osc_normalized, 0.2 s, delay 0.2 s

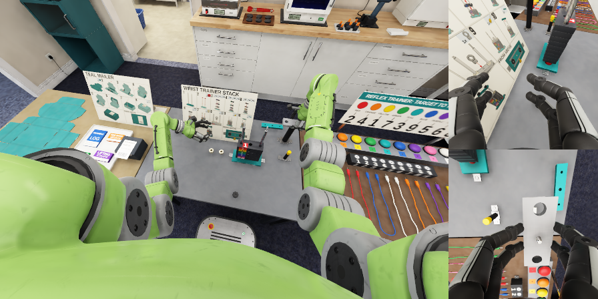R 666 -263 172, 0 1 -100, 100 0 0, 43, tips 18 -4 145, 18 55 147, -18 55 146, -18 -4 146. L 567 195 117, 26 -77 -58, -95 -32 0, 63, tips 18 13 146, 18 -66 147, -18 -65 147, -18 13 147. Base. Camera 104 12 798, 49 10 -87, 19 -98 0

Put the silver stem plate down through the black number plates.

[-0.003, 0.001, 0.279, 0.000, 0.000, 0.000, 0.54, 0.000, -0.004, 0.010, 0.000, 0.000, 0.000, 0.000, 0.010, 0.008, 0.000, 0.000, 0.000, -0.003, 0.000, 0.002, 0.000, 0.000, 0.000, 0.00, 0.000, 0.000, 0.000, 0.000, 0.000, 0.000, 0.000, 0.000, 0.000, 0.000, 0.000, 0.000, 0.000, 0.000, 0.000]
